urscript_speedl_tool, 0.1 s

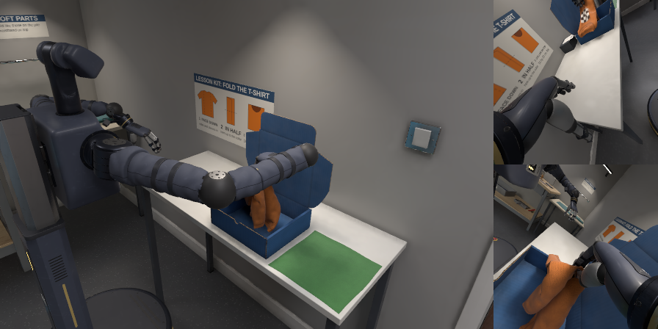R 50 547 999, -27 93 26, -66 -38 65, 0, tips 8 50 120, 18 57 126, 2 60 128, -12 49 122, -27 51 109. L -453 616 1371, 16 99 -5, -96 16 21, 96, tips 15 12 123, 21 -106 124, 4 -106 125, -12 -107 122, -28 -101 104. Base. Camera 1549, 1 44 90, 100 -1 0

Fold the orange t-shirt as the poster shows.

speedl(in_tool([0.000, 0.000, 0.000, 0.00, 0.00, 0.00]), a=5) # right
rq_move(255) # right
set_thumb([0.000, 0.000, 0.000]) # right
set_index([0.000, 0.000, 0.000]) # right
set_middle([0.000, 0.000, 0.000]) # right
set_ring([0.000, 0.000, 0.000]) # right
set_little([0.000, 0.000, 0.000]) # right
speedl(in_tool([0.000, 0.000, 0.000, 0.00, 0.00, 0.00]), a=5) # left
rq_move(0) # left
set_thumb([0.000, 0.000, 0.000]) # left
set_index([0.000, 0.000, 0.000]) # left
set_middle([0.000, 0.000, 0.000]) # left
set_ring([0.000, 0.000, 0.000]) # left
set_little([0.000, 0.000, 0.000]) # left
set_base([0.000, 0.000, 0.00])
